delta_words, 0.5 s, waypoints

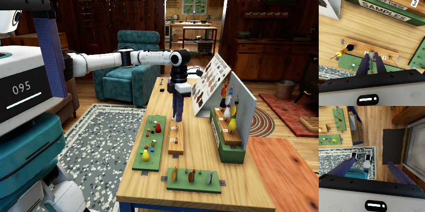R -185 119 243, 0 100 0, -29 0 -96, 128. L 78 424 774, 0 100 0, 34 0 -94, 23. Base. Camera 1318, 0 43 90, 100 0 0

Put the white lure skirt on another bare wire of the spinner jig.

R left 1 L down 22 tipaway 0 open 14 B500500500
